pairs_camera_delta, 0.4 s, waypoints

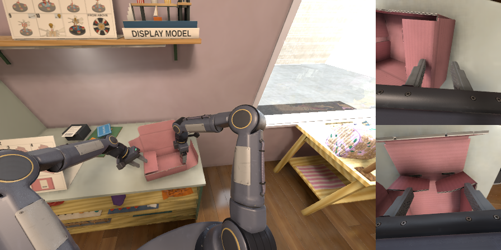R -37 178 759, -2 79 62, 33 59 -74, 92. L -264 217 714, 45 58 68, -84 53 9, 45. Base. Head -18 40. Camera 708, 0 -77 -64

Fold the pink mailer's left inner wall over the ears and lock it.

R: position x=+2 y=+8 z=+6 rotation rx=-0.1 ry=-0.1 rz=+0.5 grip=-1 | L: position x=+9 y=+20 z=+22 rotation rx=-6.5 ry=-15.6 rz=+17.8 grip=+1 | base forward=+0 left=+0 turn_left=+0.0
